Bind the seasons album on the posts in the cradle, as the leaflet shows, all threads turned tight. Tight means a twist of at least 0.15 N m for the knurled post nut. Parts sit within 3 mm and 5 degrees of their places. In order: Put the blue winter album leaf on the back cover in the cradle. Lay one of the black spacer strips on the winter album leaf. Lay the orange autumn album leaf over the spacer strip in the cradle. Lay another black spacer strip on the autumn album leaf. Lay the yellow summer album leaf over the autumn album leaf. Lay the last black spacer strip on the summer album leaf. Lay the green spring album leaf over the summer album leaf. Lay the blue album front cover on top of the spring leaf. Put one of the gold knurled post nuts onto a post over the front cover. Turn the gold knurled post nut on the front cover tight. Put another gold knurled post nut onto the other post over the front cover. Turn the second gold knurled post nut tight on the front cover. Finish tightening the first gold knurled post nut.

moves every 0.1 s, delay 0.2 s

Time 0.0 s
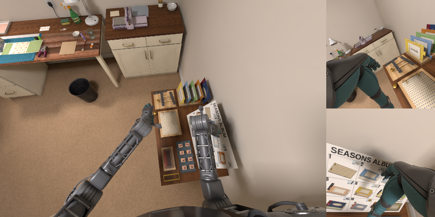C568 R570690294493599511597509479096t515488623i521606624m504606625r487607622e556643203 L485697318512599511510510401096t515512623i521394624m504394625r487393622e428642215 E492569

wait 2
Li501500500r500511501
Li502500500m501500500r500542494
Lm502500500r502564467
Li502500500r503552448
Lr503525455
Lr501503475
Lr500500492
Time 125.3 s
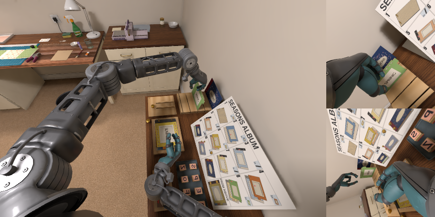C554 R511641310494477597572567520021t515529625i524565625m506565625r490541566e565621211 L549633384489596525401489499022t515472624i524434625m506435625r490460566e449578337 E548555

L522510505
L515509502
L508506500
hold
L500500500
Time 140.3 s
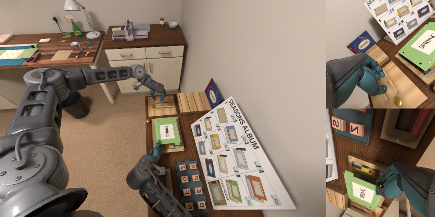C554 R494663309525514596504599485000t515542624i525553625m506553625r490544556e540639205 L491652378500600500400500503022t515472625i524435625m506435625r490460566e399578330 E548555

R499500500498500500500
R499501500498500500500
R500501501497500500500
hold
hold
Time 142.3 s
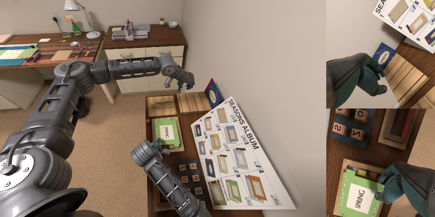C554 R494663310521555581488584447015t515532624i524561625m506562625r490540566e540628220 L536631383502592538400501501022t515472625i524435625m506435625r490460566e429577338 E548555

R495492477498500500500e503507492 L554503502507500499500
R495487475501499498500 L554503502506500500500
R498484480504498495500 L553503503506500500500
R502484488506496492500 L551503503506499499500
R506487497509495489500 L544507503505499499500
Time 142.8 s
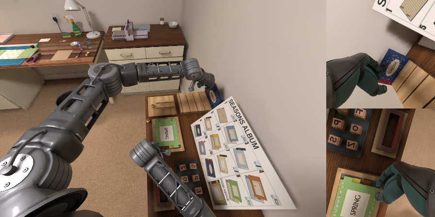C554 R492659300520560578487580442014t515532624i524561625m506561625r490540566e543629218 L563632385502588547400502500022t515472625i524435625m506435625r490460566e456579336 E548555

R509491502511494487500 L536510503
R510493505512493486500 L525510503
R510493506511493486500 L516509502
R510494506511493486500e510498496 L507505501
R510493506512493487500e506504491
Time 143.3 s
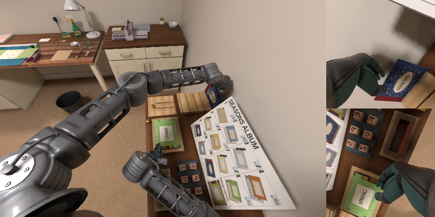C555 R494654298523541589510590457014t515532624i524561625m506561625r490540566e548626216 L580636384502585552400502499022t515472625i524435625m506435625r490460566e474583325 E548555

R510494505512493487500e506507489 L500500501501500500500
R511493506512493486500e507506489
R511493506512493486500e507506489
R511493505512493486500t500497500i500504500m500504500e508504488
R511494505512493486500e511499492
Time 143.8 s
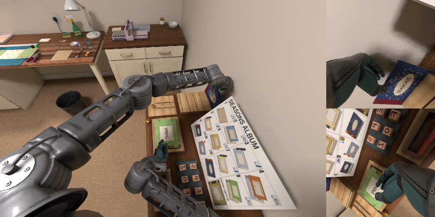C554 R501648304518517597536591478014t515532624i524561625m506561625r490540566e554627214 L583636387502585553400503499022t515472625i524435625m506435625r490460566e477583327 E548555

R511494506511493486500e515494496
R512493507511493486500 L500500500
R512493507512493486500
R512493506512493486500
R511494506511494487500
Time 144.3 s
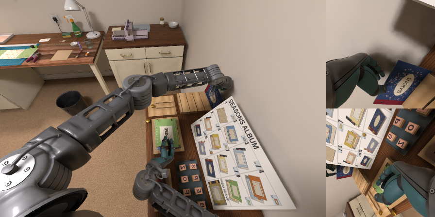C554 R506644307506494600558581502021t515529624i524565625m506565625r490540566e561624212 L583636387502585553400503499022t515472625i524435625m506435625r490460566e477583327 E548555

R509495505509495490500
R507496504507496492500
hold
hold
hold
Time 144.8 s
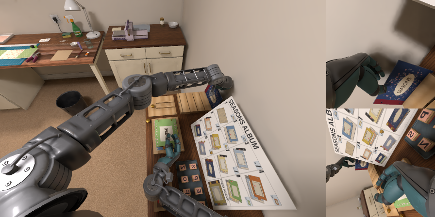C555 R509642307494477597572567520021t515529624i524565625m506565625r490540566e563621209 L581637384502585553400503500022t515472625i524435625m506435625r490460566e475584325 E548555

L499504502
L500509505
L500514509
L500516511
L499515510
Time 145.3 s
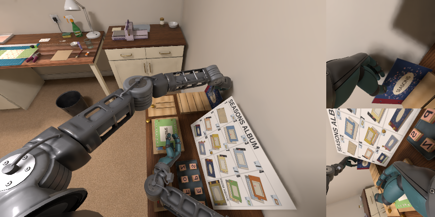C554 R511641309494477597572567520021t515529624i524565625m506565625r490540566e566620211 L583639389502585553400503500022t515472625i524435625m506435625r490460566e479584325 E548555

L500511508
L501506505
L500503502
hold
Lt500494500i500505500m500504500
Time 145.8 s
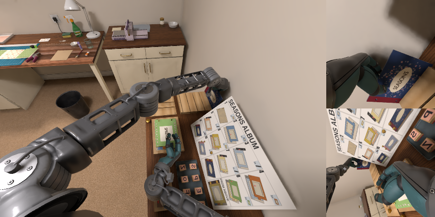C555 R509642307494477597572567520021t515529624i524565625m506565625r490540566e563621209 L581645390502585552400503500022t515472625i524435625m506435625r490460566e481588319 E548555

hold
Lt500494500i500505500m500504500
Lt500494500i500505500m500504500
Lt500495500i500505500m500504500
Lt500494500i500505500m500504501
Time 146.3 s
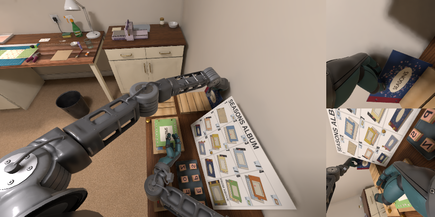C555 R509642307494477597572567520021t515529624i524565625m506565625r490540566e563621209 L581645390502585553400503500010t515465625i524440625m506440625r490460566e481588320 E548555

Lt500494500i500506500m500505501
Li500506500m500505500
Lt500499499i500501499m500506499
Lt502484494i498507497m499506496r500500499
Lt504470486i496513494m499511493r500500497
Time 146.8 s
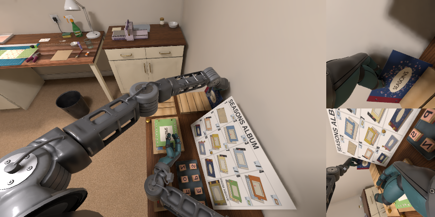C554 R511641309494477597572567520021t515529624i524565625m506565625r490540566e566620211 L583644392502585553400503499000t515461626i524446626m507446626r490460566e483587322 E548555

Lt506461478i495518491m498515490
L501499500m499516490r500500497
L501493499t505463479i495519491r500500497
L501485499i491518491
L501470500r500500497e494482508
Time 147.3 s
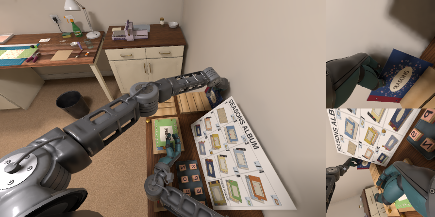C554 R511641309494477597572567520021t515529624i524565625m506565625r490540566e566620211 L583643392502585553400502499000t517458624i528447625m505446625r490459562e483587322 E548555

L501457501
L501448501t506465480i495520490m501517490r500499497
L500445500
L495448499500500501500
L487455497500500502500r500499498
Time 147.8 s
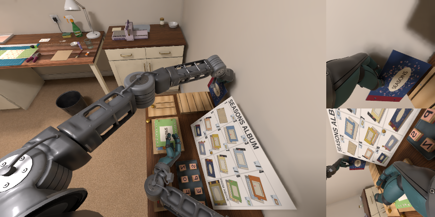C555 R509642307494477597572567520021t515529624i524565625m506565625r490540566e563621209 L581623390502585553400503500000t515458624i525446625m505446625r490459558e478577324 E548555

L472470495500499504500
Re500500500 L459483493499499505500e455486521
L449495491499498506500e449489522
L445499490499498507500e446491517
L444501489498498508500
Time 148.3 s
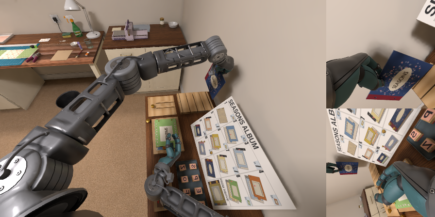C555 R508642307494477597572567520021t515529624i524565625m506565625r490540566e563621209 L566609387496585552400496498000t515458624i525447625m505446625r490458556e460569332 E548555

L443502489498498508500
L446500488498498508500
L449503484498498509500
L458505474497497511500
L467508464497496513500e484495500
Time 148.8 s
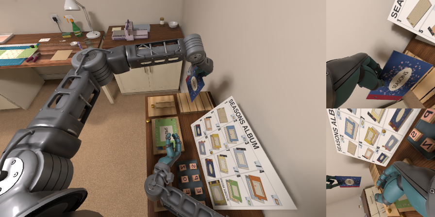C554 R510640309494477597571567520021t515529624i524565625m506565625r490540566e566620211 L540608383483585550402483495000t515458624i525447625m505446625r490458556e438566339 E548555

L476510455497496515500e498494500
L481512450496495516500e507494500
L484513447496495517500e512496500
L485512449496495516500e517495499
L488510457497496514500i494521490r500499500
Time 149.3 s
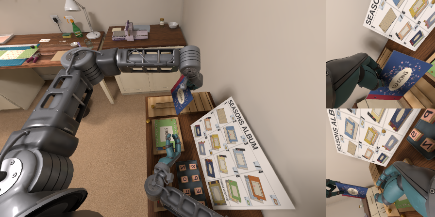C555 R509643307494477597572567520021t515529624i524565625m506565625r490540566e563621209 L524615358459580544409459489000t515458624i525447625m505446625r490458556e433566337 E548555

L490508468497497511500
L495503482
L499502494
hold
R500500500
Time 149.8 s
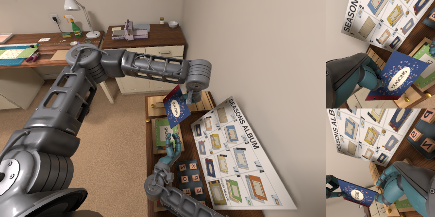C555 R509641307494477597572567520021t515529624i524565625m506565625r490540566e564621209 L520616344446574539417446487000t514458624i522446626m505446625r490457556e437564336 E548555

hold
R500501502502501499500
R500502505504503498500
R499504510507506498500
R499504514509509497500
R498503518509509497500e469514507 Lt505465480m500516491
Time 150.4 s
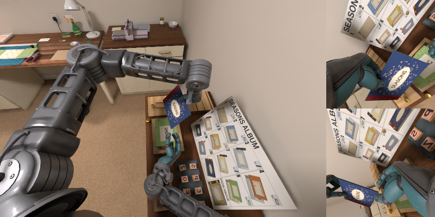C555 R509641308497474596573565520021t515529624i524565625m506565625r490540566e560622211 L520617344446575539417446487000t514458624i522446626m505446625r490457556e438564336 E548555

R499499520507508497500e470515502
R501497519504505498500e477512500
R502496516502502499500e486507501
R502496511e493503501
hold
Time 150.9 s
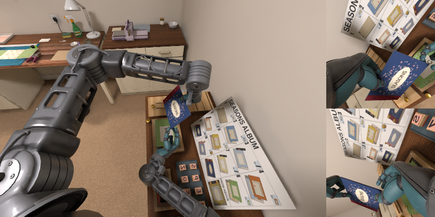C554 R511641319507462592578559518021t515529624i524565625m506565625r490540566e550628215 L522617346446575539417446487000t514457624i522446626m505446625r490457556e440563339 E548555

hold
R500500500
Rt500504500i500496500m500496500
hold
Rt500504500i500496500m500496500
Rt500504500i500495500m500496500
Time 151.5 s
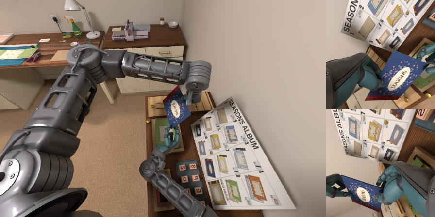C554 R511640322507462592578559519018t515531624i524563625m506563625r490540566e549628215 L522617346446575539417446487000t514457624i522446626m505446625r490457556e439563339 E548555

Rm500496500
Rt500503500i500495500m500496500
Rt500504500i500495500m500496500
Ri500495500m500496500
Rt500504500i500495500m500496500 Lt504465481i497522489m500516492
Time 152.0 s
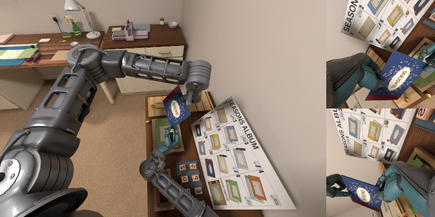C554 R511640322507462592578559519006t515536624i524557625m506557625r490540566e549628215 L522617346446575539417446487000t514457624i522446626m505446625r490457556e439563339 E548555

Rt500504500m500495500
Rt501506498i499497499m500498499
Rt502520491i497491495m499493495r500500498
Rt504532483i495485492m499487491r500500497
Rt505534481i495482491m499485491
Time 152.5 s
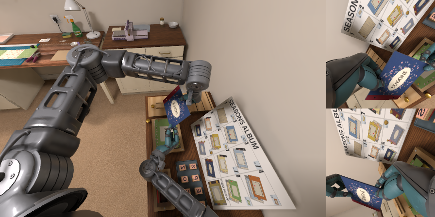C554 R511640321507462592578559519000t515538625i524553626m506553625r490540566e549628215 L522617346446575539417446487000t514458624i523446626m506446625r490457556e439563339 E548555

Rr500500497 Lt502481492i498511495m500508496
Rr500500497 Lt499500500i500501500m500500501
Lt500502500i500498500m500498500
Rr500500497 Lt500504500i500496500m499496500
Lt500510499i500490499m500489499r500501502
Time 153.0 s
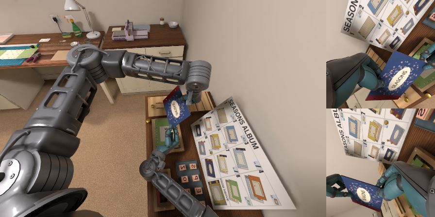C554 R511640322507462592578559519000t515541623i524553625m505553624r490540561e549628215 L522617346446575539417446487000t514460625i523445626m506445626r490457556e439563339 E548555

Rr500501497 Lt501514499i500488499m500488499r500502506
Lt501509500i500492500m501493500r500503507
Li500497500r500502506
Rt504532483r500501498 Li500501500r500501505
hold
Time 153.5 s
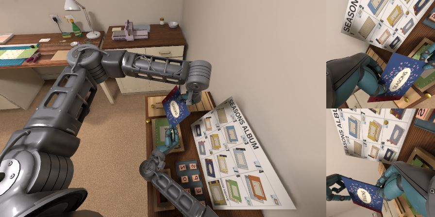C554 R511640321507462592578559519000t515541623i524553625m505553624r490541558e549628215 L522617346446575539417446487024t515472624i523433625m506434625r490459562e440563339 E548555

R498503500500500501500e496505498 L502497498
R493508498500501503500e488512493 L506491496
R488512494499501506500e482518488 L508487498498499497500
R485511491497502511500e478520484 L506488505496499494500
R486508490496503515500e477521481 L499493514494498490500
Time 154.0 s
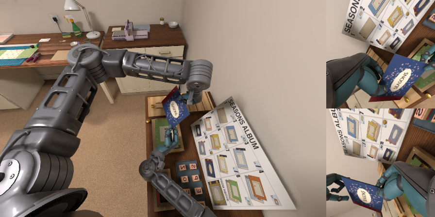C555 R507643319508463592577561518000t515541623i524553625m505553624r490542556e543633211 L522615343446575539417446487023t515472624i523435625m506434625r490460566e439563336 E548555

R486504489495503518500e479518483 L492500523492498487500
R487503488495503519500e484513487 L487505529490498485500
R488501488495503519500e486509490 L486507531490498484500i501500500
R489501488495503519500 L486507532490497484500
R489501488495503519500 L485508532490497485500
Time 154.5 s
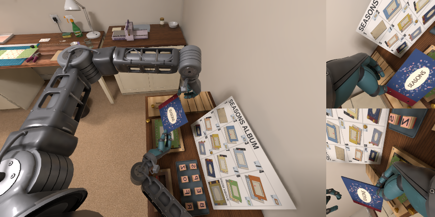C554 R503646315522475594557582509000t515541623i524553625m505553624r490542556e536640205 L522613355462589526408463490023t515472624i523435625m506434625r490460566e426566338 E548555

R488502488494503519500 L485508532490498485500
R488501489494503519500e493502498 L486508531490498484500
R489501489495503520500e502497505 L485510529490498485500
R490501489495503519500e507496507 L483514526491499487500
R491504489495503517500e504498504 L480522521494501490500
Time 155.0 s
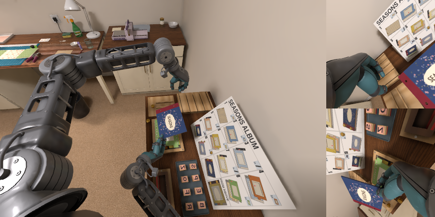C555 R495648307532494594527596497000t515541623i524553625m505553624r490542556e530643201 L513619367487599508401487491023t515472624i524435625m506434625r490460566e410572333 E548555

R491508491496503514500e504498502 L476531513496502494500
R493512494497502510500e506497502 L473538507498504497500
R497514497e508497502 L471543504499505499500
R500512499500500502500e507498501 L471544503500505500500
L471544502500505500500
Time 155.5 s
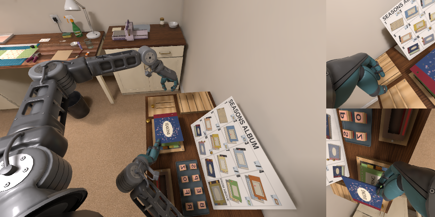C554 R493652305536509593502599490000t515541623i524552625m505553624r490542556e535641205 L504632377499600500400499495023t515472624i524435625m506434625r490460566e403575332 E548555

L474538502500505500500
Rt503532483r500501500 L480530502500504500500
L487519501
L494509500500501500500
R500500500
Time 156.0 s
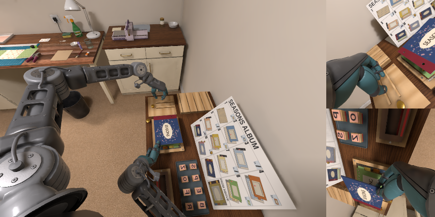C554 R494654305536509593501599490000t515541623i524552625m505553624r490542556e536640205 L491651378500600500400500503023t515472624i524435625m506434625r490460566e399578330 E548555

hold
hold
R500505500
R500509500501501500500
R500512500502501500500
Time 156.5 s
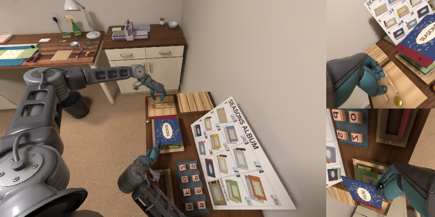C555 R492655303536509593501599490000t514541623i524552625m505553624r490543556e534641202 L489653376500600500400500504023t515472624i524435625m506434625r490460566e397579328 E548555

R499512500503501500500
R500512500
R500511500502501500500
R500507500502500500500
hold
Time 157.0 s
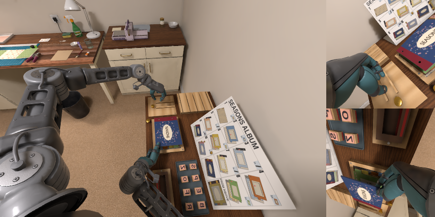C554 R494660305537506593501600493000t514541623i524552625m505553624r490543556e535641203 L490652378499600500400500503023t515472624i524435625m506434625r490460566e399578330 E548555

hold
hold
R500502500
R500503500501500499500
R500503500500500499500
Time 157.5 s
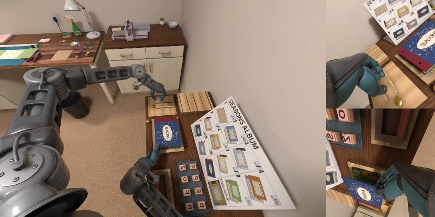C555 R492662303537505593501600494000t514541623i524552625m505553624r490543556e534642200 L489653376500600500400500503023t515472624i524435625m506434625r490460566e397579328 E548555

hold
R500500501498500500500
R500500501498500500500
R500500500498500500500
R499500500
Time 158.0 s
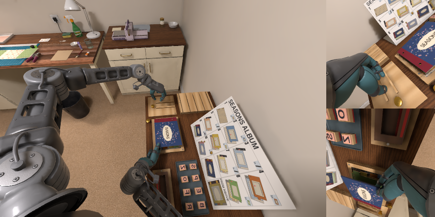C554 R493662305537506593501600493000t514541623i524552625m505553624r490543556e535641203 L490652378499600500400500503023t515472624i524435625m506434625r490460566e399578330 E548555

R499500500498500500500
R500501501
hold
hold
hold
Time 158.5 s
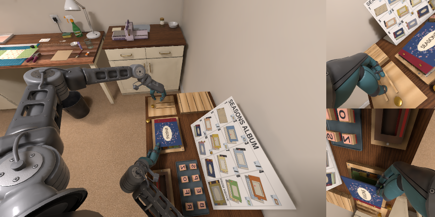C554 R493663305537509592501599490000t514541623i524552625m505553624r490543556e535641204 L490652378500600500400500503023t515472624i524435625m506434625r490460566e399578330 E548555

R500499500t502525488i497486493m500489494 L498500500500497500500t500506500i500494500m500494500
R500498500499500499500t500509497i499495498m500496498 L497500500500493500500
R500497500t500499500i499501500m500501500 L494500500500488500500t500505500
R499498500498500500500t500497500i498504500m499503500 L492500500500484500500
R500498501496500502500t500496499i500505500m500505500 L491500501500482500500
R500498501492500504500t501494500i500508500m500508500r500498504 L491500500500482500500
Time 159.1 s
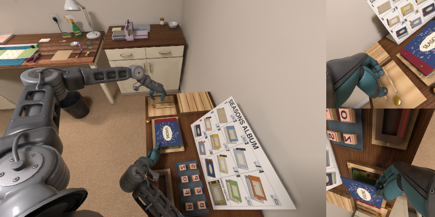C555 R492663303537509592502599489000t514538624i524553625m505554624r490543556e532642202 L487653376499600500400499492034t515478624i524429625m506429625r490460566e393577326 E548555

R501498502488500506500m501506501r500497506e499494511 L491500500500482500500
R501498502485501508500r500498508e503489518 L491500500500481500500
R501497503483501509500i500501500e507484523 L492500501500481500500
R501497503482501510500r500500504e508481525 L492501501500482500500
R502498503482501510500e507481523 L493504500500485500500
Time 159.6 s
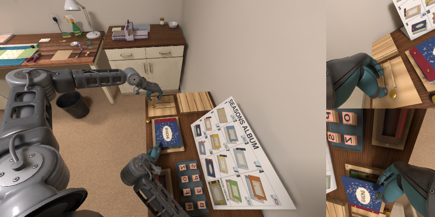C554 R494662306536530588493595471015t515532624i524562625m506562625r490540563e535637211 L484652378499600500408499460034t515478624i524429625m506428625r490460566e390574324 E548555

R501498502483501509500e505483520 L494509500500488500500
R499499497486500507500m501500500r500500501e505486515 L496515500500492500500
R496498491489500505500e508488511 L498520500
R493496483494500503500e514489507 L500519499
R492491477e519488505 L500515500
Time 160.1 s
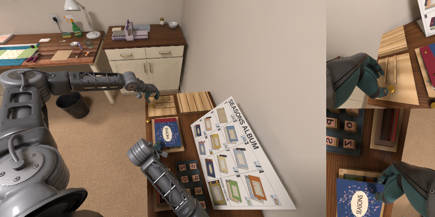C555 R491663303531558576479582446015t515532624i524562625m506562625r490540566e536630217 L479657376499600500419499442034t515478624i524429625m506428625r490460566e387575322 E548555

R495485476500497500500e525487503 L500508500
R502481479502493500500t500497500i500503500m500502500e529484501
R512481487504488500500e537481498
R520483495505484500500e542478495
R526486500505482499500e542480489
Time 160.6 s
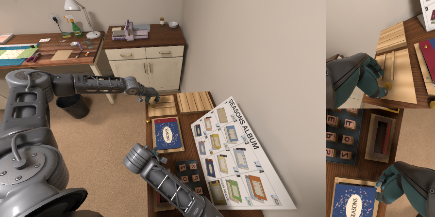C554 R492655295525559576481580444017t515531624i524563625m507563625r490540566e552621221 L481662378499600500419500441034t515478624i524429625m506428625r490460566e390575325 E548555

R527486501506481499500
R527487502506481499500
R526488502506482499500
R522489502506485499500
R516492501504489500500
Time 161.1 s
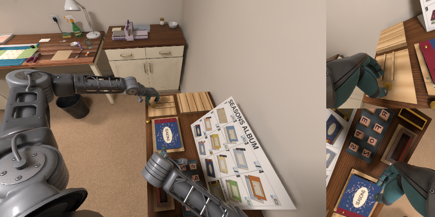C555 R501649293500551586499586449020t515529624i524565625m507564625r490540566e569614211 L479663376499600500419500442034t515478624i524429625m506428625r490460566e388577323 E548555

R508496501502494500500
hold
R500500500
hold
hold
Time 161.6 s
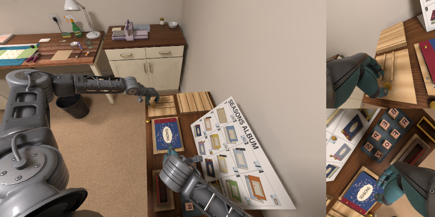C555 R506646294488547587506588453020t515529624i524565625m507564625r490540566e574612206 L479663376499600500419499442034t515478624i524429625m506428625r490460566e388577323 E548555

Rt504501501i500505501m500501500
Rt528514497i502523501m500512503r500499507
Rt546532485i503550493m500544503r499508533
Rt546549469i502561481m498573488r495550553
Rt522557457i501554472m497569478r493594532
Rt498547461i500530479r494596498
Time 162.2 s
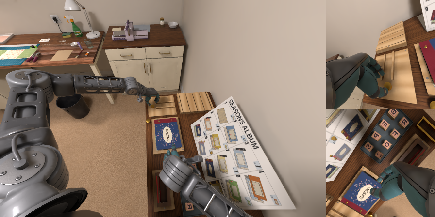C554 R509645296488547587506588453033t551548618i527600624m507592630r489541587e576611209 L481662378499600500419499441034t515478624i524429625m506428625r490460566e390576325 E548555

Rt487529477i500513488r496561477
Rt494509492i500502498m500502498
Rt495498506i501494506m500474515r500495504
Rt493488514i502483514m501420513r503446523
Rt484483517i502478517m501397473r507402499
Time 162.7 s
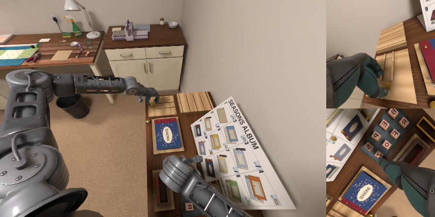C554 R509645296488547587506588453027t560602574i527641600m504647609r482644598e576611209 L481662378499600500419499441034t515478624i524429625m506428625r490460566e390576325 E548555

Rt477481514i501477515m501423441r507407457
Rt481486508r500446442
Rt490493503i500491504
Rt496497499m500501493
Rt499498500r501501494
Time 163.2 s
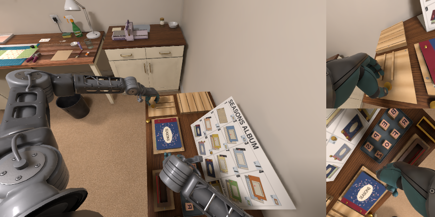C555 R507646293488547587506588453000t534580595i529613620m505540568r489537569e574612206 L479663376499600500419499442034t515478624i524429625m506428625r490460566e388577323 E548555

R499500506500499500500m500500499r500501495 L500502500
R497501516499498500500t500499500 L500505500
R494502531498496499500 L500508501
R492503543497494499500 L500512501
R491504550496494499500 L499514500
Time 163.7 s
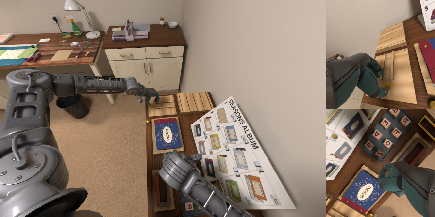C555 R506646297487548587507588453000t533578594i529610621m505540564r490538559e571611211 L479664376499600500419499442034t515478624i524429625m506428625r490460566e389577323 E548555

R490505552496494499500e474480537 L499516500
R491505545496494499500e477476533 L500514500
R494506535497495500500e483476525 L501511500
R497509520498497500500e489484515 L500506500t500494500i500510500m500505500
R499511509
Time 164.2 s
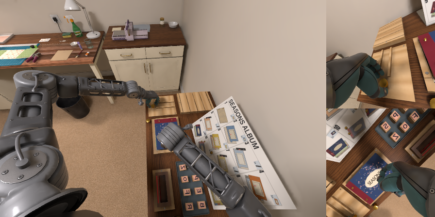C554 R503648323479554581514584448000t533578594i529610621m505540564r490537558e562600229 L481670379499600500419499442034t515478624i524429625m506428625r490460566e393578326 E548555

R499512502 L499501500i500505500m500505500
R500512500 Lt500495500i499503500m500506500
R500510499 Lt500495500m500505500
R501508500 Lt500499500i500501500m500501500
R500505500 Lt500496499i500502499m500501499r500500499
